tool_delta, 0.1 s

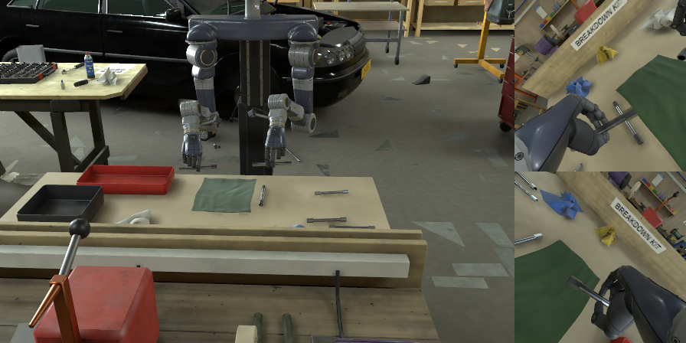R -235 817 1752, 0 100 0, 12 0 -99, 4, tips 17 33 107, 18 58 108, 6 45 63, -10 43 56, -22 42 51. L 47 796 1767, 0 100 0, 15 0 99, 10, tips 16 -33 124, 24 -57 125, 6 -58 124, -10 -43 56, -22 -41 51. Base. Camera 1744, 0 43 90, 100 1 0

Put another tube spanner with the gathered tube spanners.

R494501499500500500496t500506497i501493497m500499500r500499500l501499501 L506498500500500500490t507461480i495523489m500514493r500500500l501500500 B500500500
